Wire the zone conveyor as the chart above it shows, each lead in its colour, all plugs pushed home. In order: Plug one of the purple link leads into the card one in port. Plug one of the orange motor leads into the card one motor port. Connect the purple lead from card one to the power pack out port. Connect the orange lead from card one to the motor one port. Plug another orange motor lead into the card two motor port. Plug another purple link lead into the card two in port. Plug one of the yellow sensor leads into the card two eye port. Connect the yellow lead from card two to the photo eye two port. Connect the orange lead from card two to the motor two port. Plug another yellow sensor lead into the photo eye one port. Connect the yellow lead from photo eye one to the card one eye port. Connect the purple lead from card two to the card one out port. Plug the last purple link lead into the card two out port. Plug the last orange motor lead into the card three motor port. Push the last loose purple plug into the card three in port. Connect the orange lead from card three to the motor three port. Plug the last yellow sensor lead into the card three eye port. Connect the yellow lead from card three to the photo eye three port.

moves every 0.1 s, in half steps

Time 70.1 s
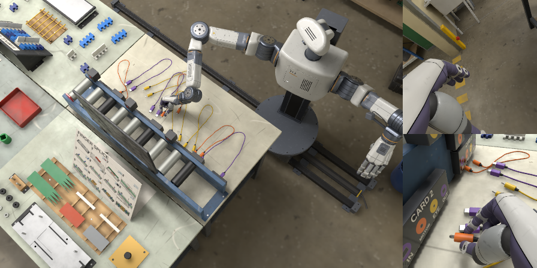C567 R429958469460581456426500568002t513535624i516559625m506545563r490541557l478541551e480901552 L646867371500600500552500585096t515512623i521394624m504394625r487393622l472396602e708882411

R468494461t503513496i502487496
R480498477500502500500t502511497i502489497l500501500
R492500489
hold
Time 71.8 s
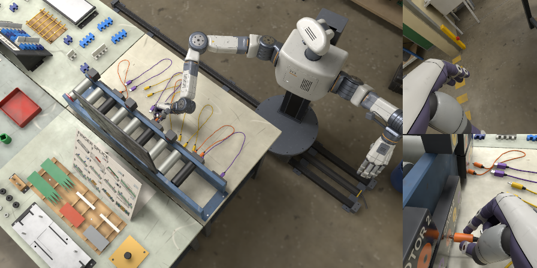C567 R422956461455581462436501577002t513535625i516559626m506545563r490543556l478542551e478899537 L646867372500600500552500585096t515512623i521394624m504394625r487393622l472396602e708882411

hold
R497500496t503513496i502486495
Rt503515496i502484494
Rt503517495i502482493
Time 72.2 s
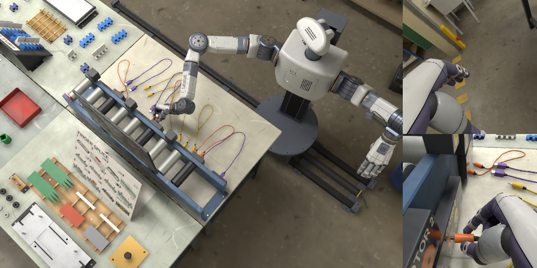C567 R422956460454581463437501578001t511535624i517559626m506545563r490543556l478542551e478899536 L646867372500600500552500585096t515512623i521394624m504394625r487393622l472396602e708882411

Rt504522492i503477490
Rt507531486i506468484
R498502495t507531485i505468482
R499502493500500500500t507531485i505466482
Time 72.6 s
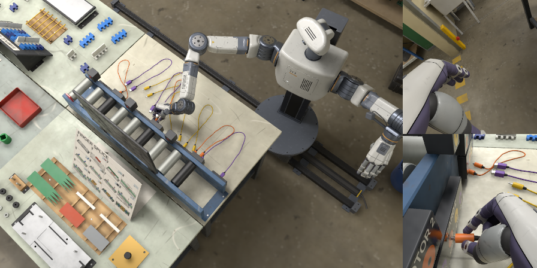C567 R421956460454581463437501578000t510537624i517559626m506545563r490543556l478542551e478899536 L646867372500600500552500585096t515512623i521394624m504394625r487393622l472396602e708882411

R499502493
R500502491
R498502490
R498502490
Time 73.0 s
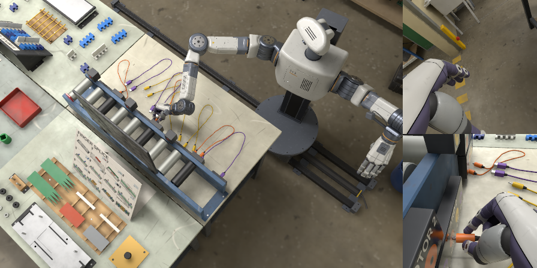C567 R421957460454581463438500578000t509537624i516559626m506545563r490543556l478542551e478899535 L646867372500600500552500585096t515512623i521394624m504394625r487393622l472396602e708882411

R498502490t510530486i507467482
R499502488
R497504488
hold
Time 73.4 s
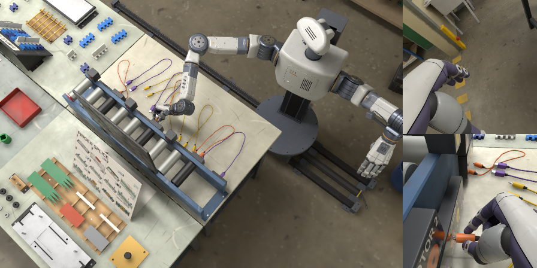C567 R421957459454581463438500578000t509537624i516559626m506545563r490543556l478542551e478899534 L647867372500600500552500585096t515512623i521394624m504394625r487393622l472396602e708882411

hold
hold
R500502487t511533484i508463480
R502502486t511535482i508461477
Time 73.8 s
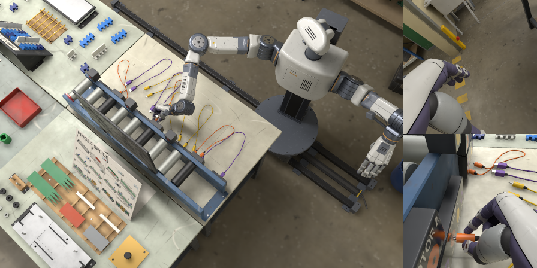C567 R421957459454581463438500578000t509537624i516559626m506545563r490543556l478542551e478899534 L647867372500600500552500585096t515512623i521394624m504394625r487393622l472396602e708882411

R501502485t512536482
R499504484
hold
R497502483
